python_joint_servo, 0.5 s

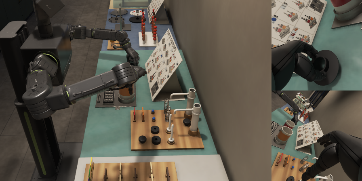R joints 132 75 -117 92 148 -70 -58, 475 -303 339, 11 32 -94, 30 89 34, 81, tips 13 -10 103, 18 89 104, 3 90 105, -11 90 102, -24 88 86. L joints 2 67 -7 104 84 -57 -30, 459 364 35, 1 0 -100, -76 65 0, 36, tips 12 -14 104, 20 -62 105, 6 -61 105, -8 -34 52, -17 -33 47. Torso joints 681. Base. Camera 475 -1217 957, 0 81 -58, 100 -1 -1
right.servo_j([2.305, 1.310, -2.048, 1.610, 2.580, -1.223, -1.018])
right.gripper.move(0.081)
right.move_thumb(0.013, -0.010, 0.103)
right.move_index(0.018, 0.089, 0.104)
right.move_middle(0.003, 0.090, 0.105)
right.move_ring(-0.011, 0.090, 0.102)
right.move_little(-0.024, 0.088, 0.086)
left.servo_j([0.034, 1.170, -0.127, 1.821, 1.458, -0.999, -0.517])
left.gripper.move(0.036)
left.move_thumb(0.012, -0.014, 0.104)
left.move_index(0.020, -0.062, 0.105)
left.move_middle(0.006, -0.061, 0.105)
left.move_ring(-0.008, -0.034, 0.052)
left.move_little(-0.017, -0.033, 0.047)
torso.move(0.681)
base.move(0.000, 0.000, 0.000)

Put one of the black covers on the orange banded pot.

left.servo_j([0.046, 1.208, -0.097, 1.853, 1.489, -1.033, -0.482])
left.gripper.move(0.021)
left.move_thumb(0.014, -0.032, 0.100)
left.move_index(0.019, -0.054, 0.103)
left.move_middle(0.005, -0.052, 0.103)
left.move_ring(-0.008, -0.034, 0.048)
left.move_little(-0.018, -0.034, 0.044)
